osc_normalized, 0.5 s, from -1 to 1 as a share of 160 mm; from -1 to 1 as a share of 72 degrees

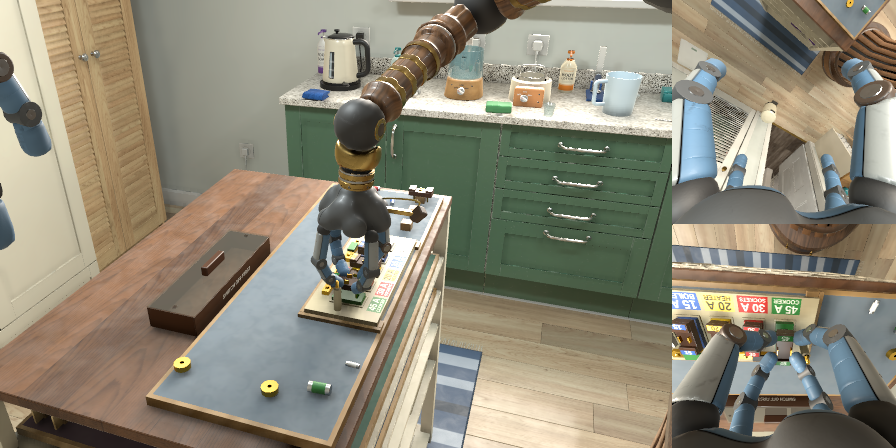R 515 -78 83, 4 4 -100, 53 85 6, 31, tips 0 -25 178, 28 3 177, 1 25 177, -26 -2 177. L 522 553 510, 0 0 -100, 0 -100 0, 195, tips 0 110 179, 110 0 179, 0 -110 179, -110 0 179. Base. Camera 92 719 664, 44 -77 -46, -87 -48 -2

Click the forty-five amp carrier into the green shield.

[-0.001, 0.000, -0.014, 0.000, 0.000, 0.000, 0.84, 0.000, 0.000, 0.000, 0.000, 0.000, 0.000, 0.000, 0.000, 0.000, 0.000, 0.000, 0.000, -0.002, 0.000, 0.001, 0.000, 0.000, 0.000, -1.00, 0.000, 0.000, 0.000, 0.000, 0.000, 0.000, 0.000, 0.000, 0.000, 0.000, 0.000, 0.000, 0.000, 0.000, 0.000]
